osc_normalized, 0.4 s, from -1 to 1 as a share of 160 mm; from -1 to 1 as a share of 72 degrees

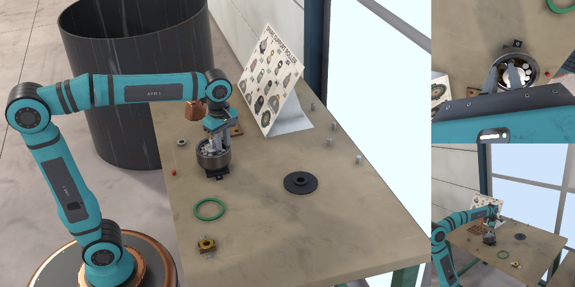R 539 15 106, 0 0 -100, -88 -48 0, 22. Base. Camera 344 -1288 1063, 11 80 -59, 98 -20 -10

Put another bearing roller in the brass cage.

[0.443, -0.116, 0.161, 0.000, 0.001, -0.130, 0.45, 0.000, 0.000, 0.000]
